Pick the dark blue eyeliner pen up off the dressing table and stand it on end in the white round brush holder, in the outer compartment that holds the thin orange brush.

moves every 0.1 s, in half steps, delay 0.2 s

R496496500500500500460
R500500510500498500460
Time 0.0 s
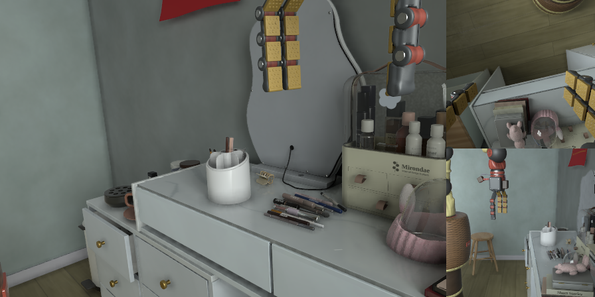C512 R523505340500600500451500587132e429390352

R506504526500494498460
R513510546498486496500
R517516562498478494500
R519520572498470492460
R521520574498466490460
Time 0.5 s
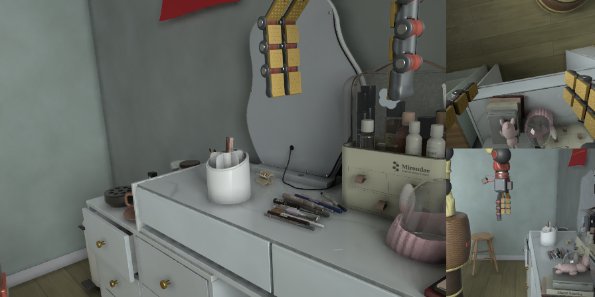C512 R526508349502600499442502581126e431391356

R521522576500466488460
R521524578500466488460
R519526578498466490460
R519528578498464490460
R519530578500464490460
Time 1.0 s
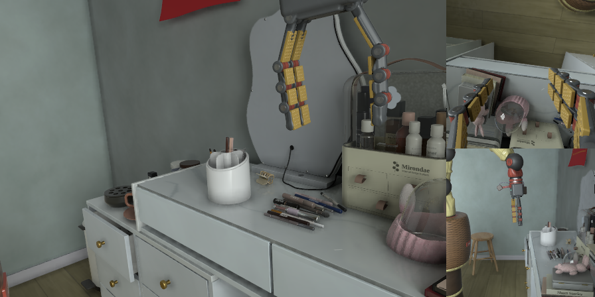C512 R532514368511599499421509561086e433393362

R519530578500466490460
R517530576498466490460
R515532576498464490468
R515534576500464490500
R517534574500466490500
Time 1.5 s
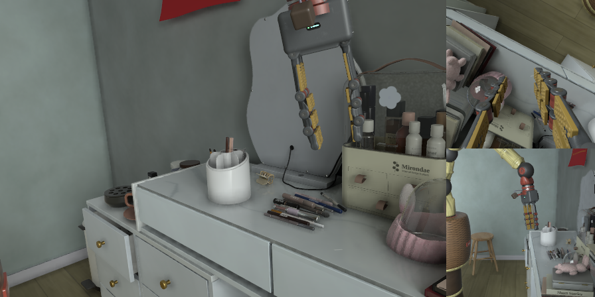C512 R538525392520598502406518528036e438399373

R519538572500466490500
R517538572500464488500
R517542570498464488500
R517542570498466490500
R517546568500466490500
